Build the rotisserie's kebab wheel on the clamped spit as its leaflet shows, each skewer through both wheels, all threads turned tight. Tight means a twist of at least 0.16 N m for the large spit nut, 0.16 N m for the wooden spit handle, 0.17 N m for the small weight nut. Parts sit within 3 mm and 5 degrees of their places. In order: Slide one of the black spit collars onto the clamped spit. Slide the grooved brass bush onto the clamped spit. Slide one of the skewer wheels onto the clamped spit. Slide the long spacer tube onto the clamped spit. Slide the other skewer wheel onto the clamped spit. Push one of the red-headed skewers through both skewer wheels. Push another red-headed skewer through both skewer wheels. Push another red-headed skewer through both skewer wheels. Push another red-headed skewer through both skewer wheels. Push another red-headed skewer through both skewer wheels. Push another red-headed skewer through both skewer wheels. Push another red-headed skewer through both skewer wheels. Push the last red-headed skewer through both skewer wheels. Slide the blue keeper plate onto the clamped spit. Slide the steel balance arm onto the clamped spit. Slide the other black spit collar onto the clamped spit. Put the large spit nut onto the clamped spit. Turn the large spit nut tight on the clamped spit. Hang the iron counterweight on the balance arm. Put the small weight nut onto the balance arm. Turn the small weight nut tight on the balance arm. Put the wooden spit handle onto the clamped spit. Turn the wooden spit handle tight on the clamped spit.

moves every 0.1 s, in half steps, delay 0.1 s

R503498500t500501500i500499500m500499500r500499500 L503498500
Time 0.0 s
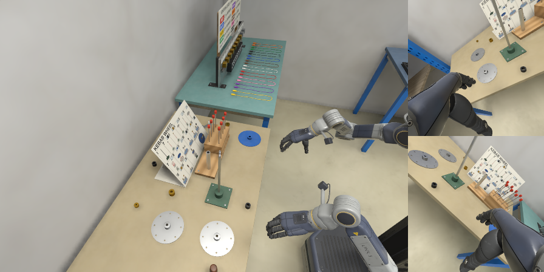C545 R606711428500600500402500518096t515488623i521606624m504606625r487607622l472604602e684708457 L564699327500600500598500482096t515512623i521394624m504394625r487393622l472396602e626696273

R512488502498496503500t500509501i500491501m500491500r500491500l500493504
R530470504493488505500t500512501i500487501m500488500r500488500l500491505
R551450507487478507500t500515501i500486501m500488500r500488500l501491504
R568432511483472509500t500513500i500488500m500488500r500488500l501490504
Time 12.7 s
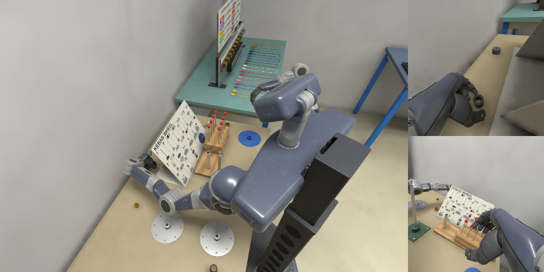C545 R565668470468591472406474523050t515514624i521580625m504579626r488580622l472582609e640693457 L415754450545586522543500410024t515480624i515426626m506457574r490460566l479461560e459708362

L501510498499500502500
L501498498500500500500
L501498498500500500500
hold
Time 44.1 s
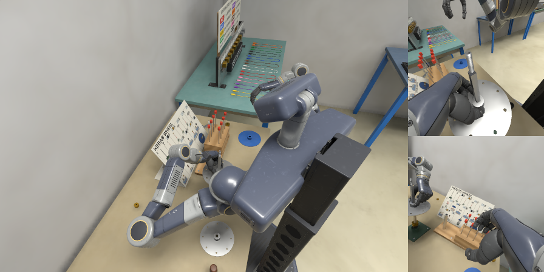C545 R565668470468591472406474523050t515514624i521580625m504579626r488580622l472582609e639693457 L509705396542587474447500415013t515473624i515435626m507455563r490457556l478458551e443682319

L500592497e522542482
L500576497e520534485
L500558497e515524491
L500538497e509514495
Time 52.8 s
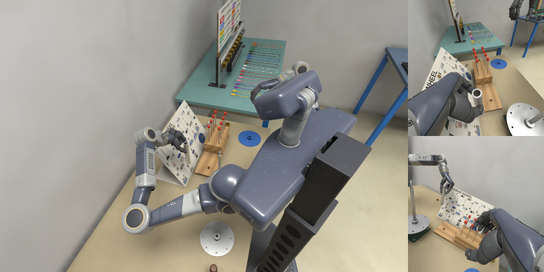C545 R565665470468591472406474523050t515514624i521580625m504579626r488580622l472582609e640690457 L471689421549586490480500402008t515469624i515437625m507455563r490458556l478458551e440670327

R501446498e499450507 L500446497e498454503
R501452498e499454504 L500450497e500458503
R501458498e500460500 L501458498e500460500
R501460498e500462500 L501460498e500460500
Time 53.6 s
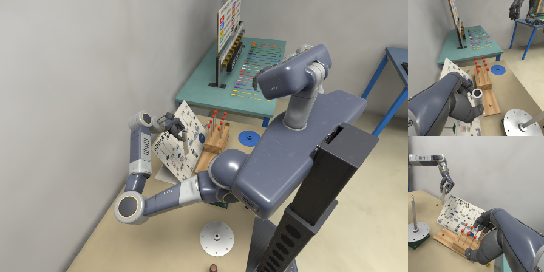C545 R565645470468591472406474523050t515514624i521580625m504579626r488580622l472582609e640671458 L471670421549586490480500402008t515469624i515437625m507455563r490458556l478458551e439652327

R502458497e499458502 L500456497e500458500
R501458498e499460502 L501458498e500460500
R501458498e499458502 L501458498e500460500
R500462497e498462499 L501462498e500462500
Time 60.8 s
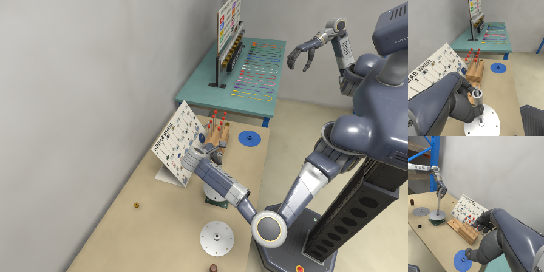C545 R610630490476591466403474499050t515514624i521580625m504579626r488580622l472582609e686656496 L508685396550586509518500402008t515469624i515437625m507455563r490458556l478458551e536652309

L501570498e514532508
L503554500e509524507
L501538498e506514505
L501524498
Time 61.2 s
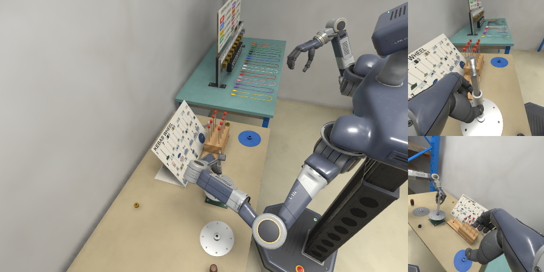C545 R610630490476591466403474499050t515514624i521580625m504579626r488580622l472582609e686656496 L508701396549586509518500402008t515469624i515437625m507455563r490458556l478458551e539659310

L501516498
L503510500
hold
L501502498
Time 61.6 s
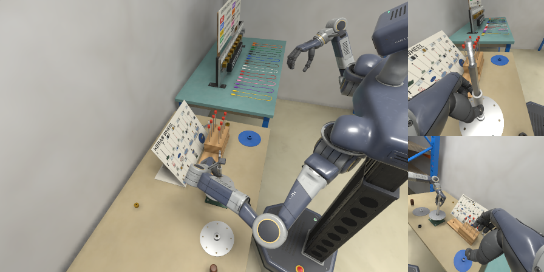C545 R610630490476591466403474499050t515514624i521580625m504579626r488580622l472582609e686656496 L508706396549586509518500402008t515469624i515438625m507455563r490458556l478458551e540661311

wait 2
Lt501495499i501506499
L501500498t499500500i500500501
L501498498t500501500i500498500
L498494499t500503500i500497500
L488478496t500504500i500497499
L474464487500498500500t500508500i500492500m500500502r500501502l500501501
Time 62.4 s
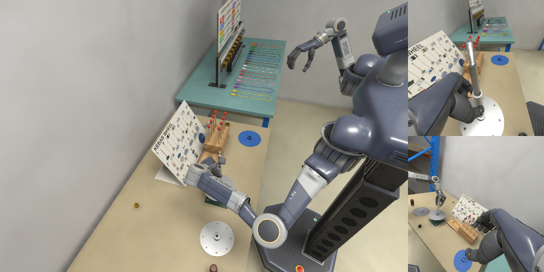C545 R610630490476591466403474499050t515514624i521580625m504579626r488580622l472582609e685656496 L508705396549587509518500402011t515471624i515435626m507455562r490458556l478458551e540661311

L455478467500496500500t500514500i500486500m500501507r501503503l501502505
L442506444500492500500m500501508r500501506l500501504e493488499
L438536427500490500500t500508500m500501507r500500504l501502504e498496499
L442556418500490500500m499500505r500501503l500501504e502504501
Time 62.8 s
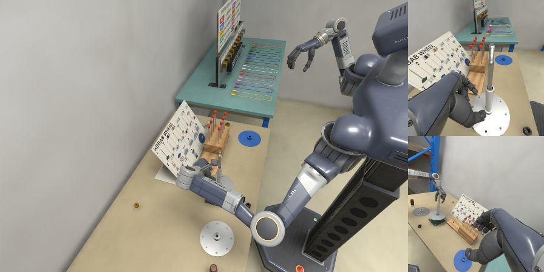C545 R610630490476591466403474499050t515514624i521580625m504579626r488580622l472582609e686656496 L497703387549587511522500403031t515485624i515421626m507456570r490460561l478460555e538658311

L455566413502488501500i500499500r500500502l501501504e507512501
L468570408500488500500m500500502r500500502e513514500
L488572403499488502500m500500501r500500502e519518492
L505572401499488502500r500500502e527520486
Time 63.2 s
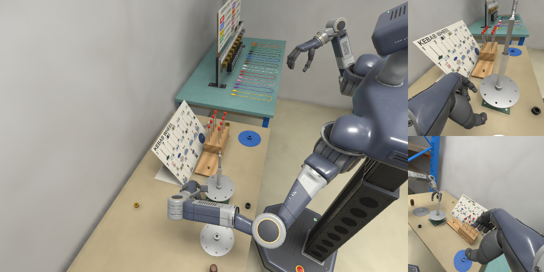C545 R610630490476591466403474499050t515514624i521580625m504579626r488580622l472582609e686656496 L488716371548586516530500405033t515487624i515420626m506456573r490460563l479461559e539660311

L519570403499488502500r500500502e533522481
L531566407499488502500e537522479
L533556417500490500500
L531546432500492500500
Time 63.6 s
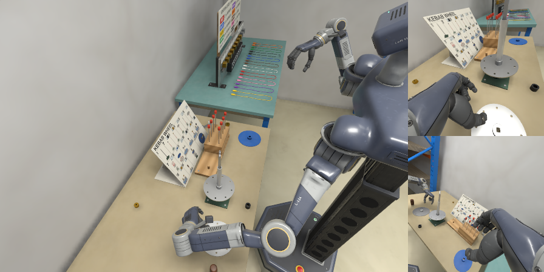C545 R610630490476591466403474499050t515514624i521580625m504579626r488580622l472582609e686656496 L492733347546587520540500408034t515487624i515420626m506456574r490460566l479461559e548666306

L523534452498494499500
L518522468497496500500
L510510485
L504502495500500500500
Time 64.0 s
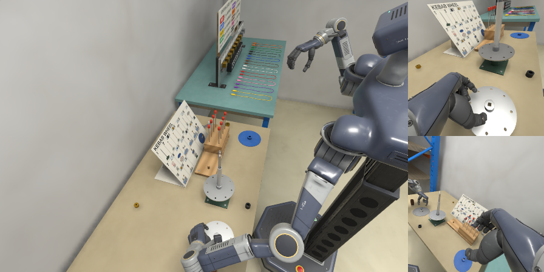C545 R610630490476591466403474499050t515514624i521580625m504579626r488580622l472582609e685656496 L496740338545587522544500410034t515487624i515420626m506456574r490460566l479461559e551667305

hold
hold
hold
hold
L511516506t500498500i500502500
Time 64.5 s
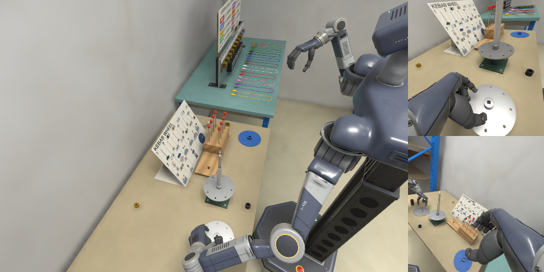C545 R610630490476591466403474499050t515514624i521580625m504579626r488580622l472582609e685656496 L496740337545587522544500410034t515487624i515420626m506456574r490460566l479461559e551667305

L522536515t500494499i500506499m500500499r500499499
L526546518t500497500i500503500m500500501r500499500
L525544517t500497500i500503500m501500500
L521536512t500493499i500507499m500500498r500500499l500499499
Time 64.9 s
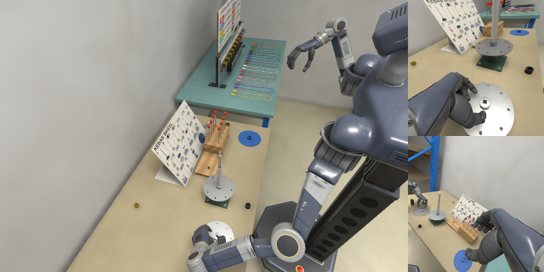C545 R610630490476591466403474499050t515514624i521580625m504579626r488580622l472582609e685656496 L500747340545586522544500410028t515483624i515424625m506456574r490460565l479461559e553671307

L515526507t500499500i500503500m499500500r500501500l500499500
L509514502i500498500m500500501r500500501l500500501
Lr500500501
hold
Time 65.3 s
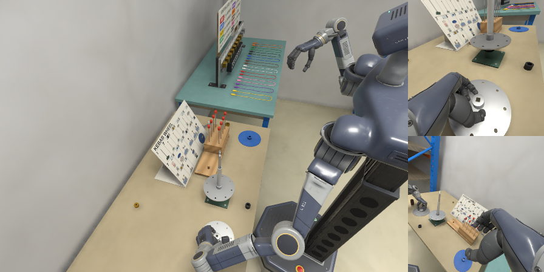C545 R610630490476591466403474499050t515514624i521580625m504579626r488580622l472582609e685656496 L503753342545587522544500410024t515480624i515427625m506457574r490460566l479461559e555674309

hold
Lt500496500i500504500
Lt500495500
Lt500495500i500505500
Lt500496500i500505500
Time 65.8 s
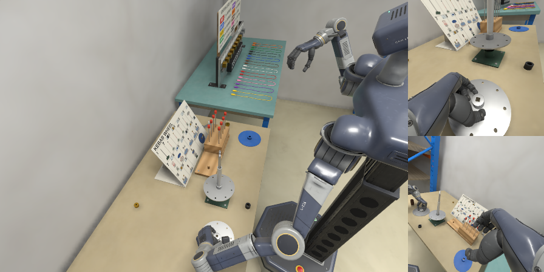C545 R610630490476591466403474499050t515514624i521580625m504579626r488580622l472582609e685656496 L503753342545587522544500410021t515478624i515428625m507456574r490460566l479461560e555674309

Lt500497500
Lt500497500i500505500
Lt500497500i499500500
Lt500497500i500499500
Lt500499500
Lt500494499i501509498m500500499r500500499l500500499
Lt501487497i502517496m500500497r500500497l501500497
Lt502481494i503522493
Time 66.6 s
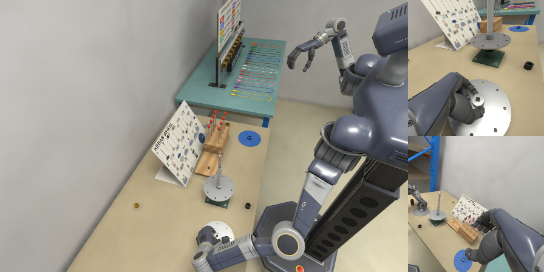C545 R610630490476591466403474499050t515514624i521580625m504579626r488580622l472582609e685656496 L503753342545587522544500410014t515473624i515431625m507456574r490460566l479461560e555674309

L502496501i503520494m500500497r500500497l501499497
L503482500i503520494m500500497r500500497l501500497e506492487
L500464500t502481494m500500497r500500497e512488476
L498438503m500500497r500500497l500500498e517484470
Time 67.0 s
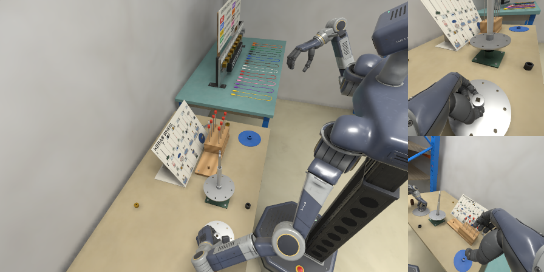C545 R609630490476591466403474499050t515514624i521580625m504579626r488580622l472582609e685656496 L503752342545587521544500410012t515472624i515433625m507456570r490460562l479460556e556673308

L496414512502502501500m500500497r500500497l500500498e518480468
L486398530502504501500e503474474
L480394551500508500500m500500497r500499498l500499498e482470483
L474392561500508500500e466466491
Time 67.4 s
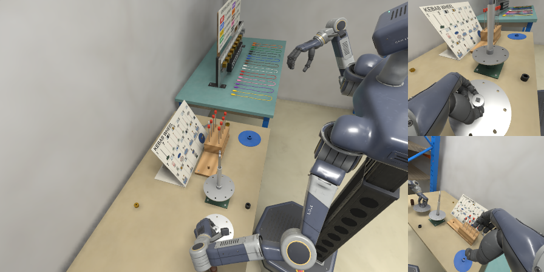C545 R610630490476591466403474499050t515514624i521580625m504579626r488580622l472582609e686656496 L500733347545587521542500409012t514472624i516433625m507456566r491460558l479461553e557667301

L473394563501508498500e460464499
L473394563501510498500m500499498r499499499l500499499e454462507
L474394561500510500500e448458510
L476392562502508501500e448454514
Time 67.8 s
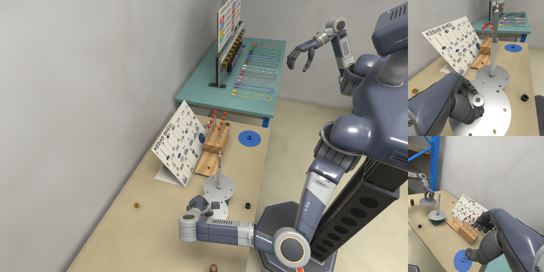C545 R609630490476591466403474499050t515514624i521580625m504579626r488580622l472582609e685656496 L495713359547587517536500407012t514472624i516433625m507456564r490459557l479459552e550661301

L474392564502508501500r500499499l500499499e444452522
L473392563500508500500e441448529
L473394563501508498500e443446536
L474394561503508500500e444442542
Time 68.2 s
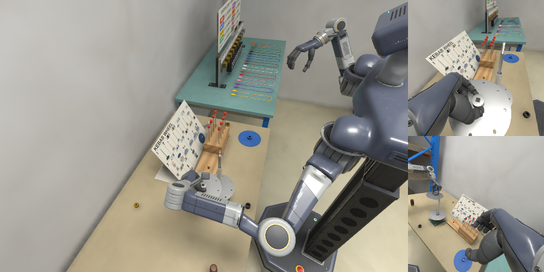C545 R610630490476591466403474499050t515514624i521580625m504579626r488580622l472582609e686656496 L489690373547587514529500404013t514472624i516433625m507455563r490458556l478458551e538651305

L475398560502510501500e446440549
L479408555500508500500e454446551
L483420547500506500500e464454548
L488440531e473464537
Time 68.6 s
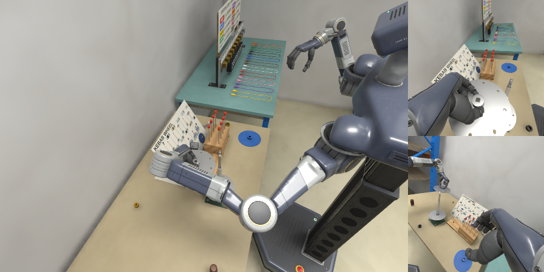C545 R610630490476591466403474499050t515514624i521580625m504579626r488580622l472582609e686656496 L483669386549587511523500403013t514472624i516433625m507455563r490458556l478458551e527638315

L492458519500504500500t504481494r500499500e486476527
L498478509e492486517
Le498494506
hold
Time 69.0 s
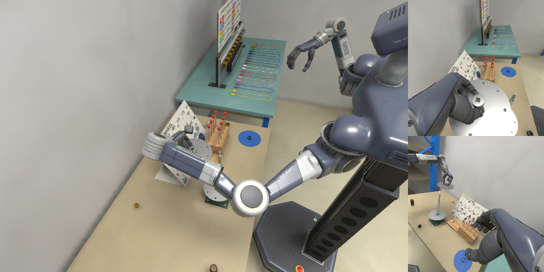C545 R610630490476591466403474499050t515514624i521580625m504579626r488580622l472582609e686656496 L481660391549587510520500402013t515472624i516433625m507455563r490457556l478458551e523632321

L501496498
hold
L506496499
L524498502
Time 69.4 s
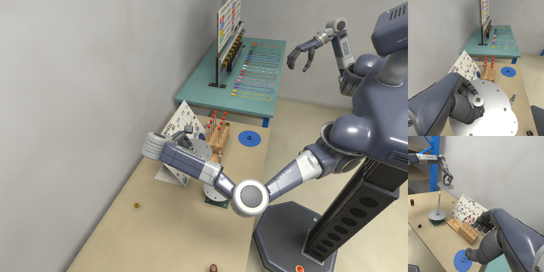C545 R610630490476591466403474499050t515514624i521580625m504579626r488580622l472582609e686656496 L481660391549587510520500402013t515472624i516433625m507455563r490457556l478458550e523632321

L546498506502498501500
L569498509e527522457
L584500511500498500500e532522454
L585500512500496500500e530520460
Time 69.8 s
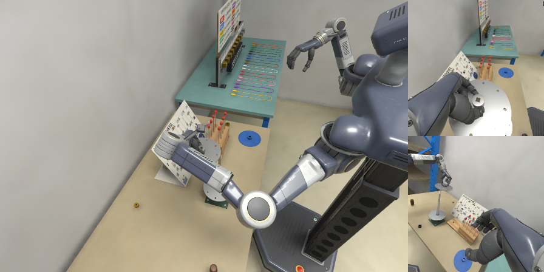C545 R610630490476591466403474499050t515514624i521580625m504579626r488580622l472582609e686656496 L495661393548587511521500402013t515472624i516433625m507455563r490457556l478458550e529637312

L577500513e526516467
L557498509e519514479
L539500506e513510487
L519504502e506504492
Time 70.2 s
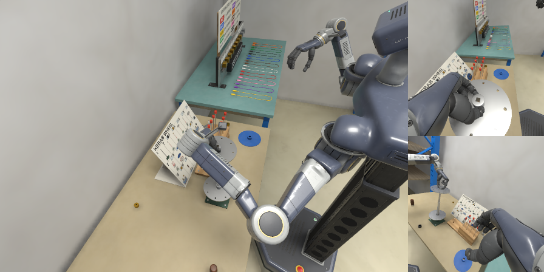C545 R610630490476591466403474499050t515514624i521580625m504579626r488580622l472582609e686656495 L507661395548587511523500403013t515472624i516433625m507455563r490457556l478458550e533640307

L507512498
L501516498
L501520498
L501524498
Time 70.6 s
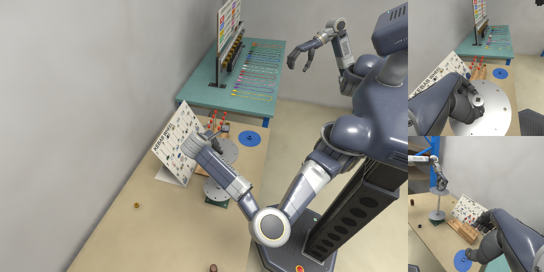C545 R610630490476591466403474499050t515514624i521580625m504579626r488580622l472582609e686656496 L508666396548587511522500403013t515472624i516433625m507455563r490457556l478458550e534643306

L501530498
L501538498
L503544500e509522502
L503554500e510522500
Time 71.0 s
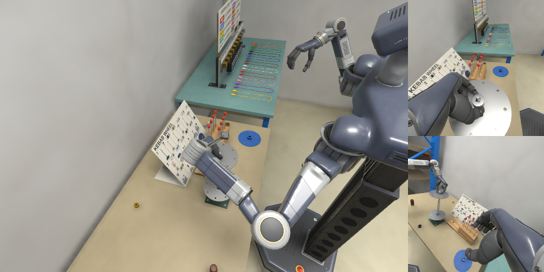C545 R610630490476591466403474499050t515514624i521580625m504579626r488580622l472582609e686656496 L508675396548587511523500403013t516472624i516433625m507455563r490457556l478458550e536648306

L501562498e510528503
L501556498e509526505
L501542498e508518503
L501530498
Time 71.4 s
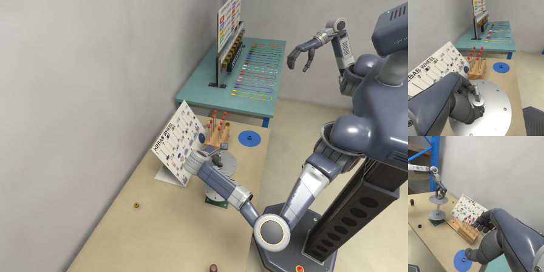C545 R610630490476591466403474499050t515514624i521580625m504579626r488580622l472582609e686656496 L508686396548587511522500403013t516472624i516433625m507455563r490457556l478458550e538652307

L501520498
L501512498
L501506498
hold
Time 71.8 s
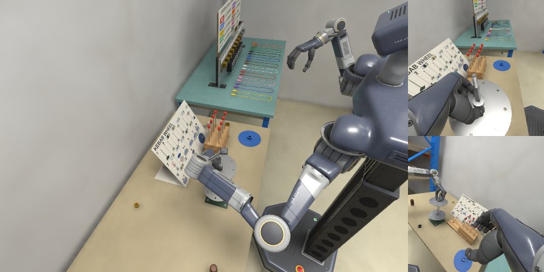C545 R610630490476591466403474499050t515514624i521580625m504579626r488580622l472582609e686656496 L508691396548587511523500403013t516472624i516433625m507455563r490457556l478458550e539655307

hold
L501500498t503485496i502515496
L503498500t501495499i500505499
L503496500t500501500i500499500
L500492497t500502500i500498500
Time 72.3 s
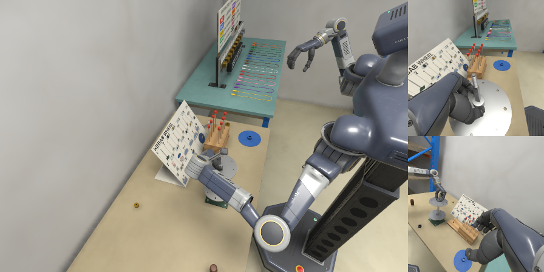C545 R610630490476591466403474499050t515514624i521580625m504579626r488580622l472582609e686656496 L508691396548587511523500403015t516473624i515432626m507455563r490457556l478458550e539655307

L490478497t500503500i500497500
L476462498500498500500t500504500i500496500
L453458514499494504500t500510500i500491500m500501505r500502503l500502504
L440462537498492509500m500502507r500502506l500501503e455458533
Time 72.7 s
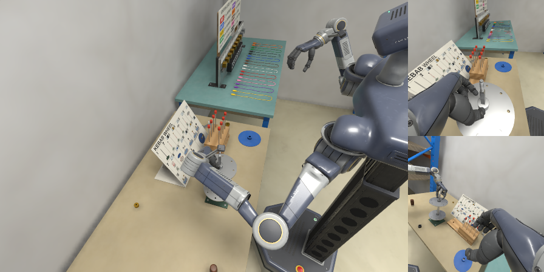C545 R610630490476591466403474499050t515514624i521580625m504579626r488580622l472582609e686656496 L504686396547587512524501403020t516477624i515428626m507455563r490457556l478458551e537653308

L450478565494486513500m500502507r500501504l501502505e456464542
L473496588493482518500m499500506r500500502l500501502e464478545
L514506598494482521500r500500502l500500502e474486536
L549508596494482521500t499500500m500499503l500500502e482486526
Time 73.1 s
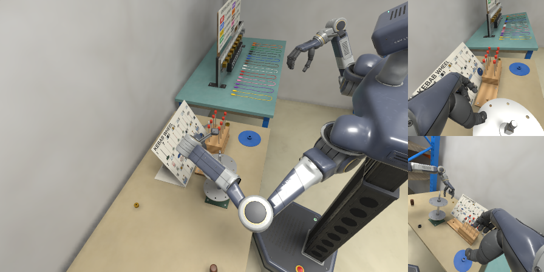C545 R609630490476591466403474499050t515514624i521580625m504579626r488580622l472582609e685656496 L495683412537592513534499406030t516484624i515422626m506457572r490459561l478460555e528646317

L563508581495484516500r500500502e484484523
L561506564496488512500m500500501r500500502e483482525
L546506545498490509500r500500502l500500502e486486524
L530504529499494507500r500500502
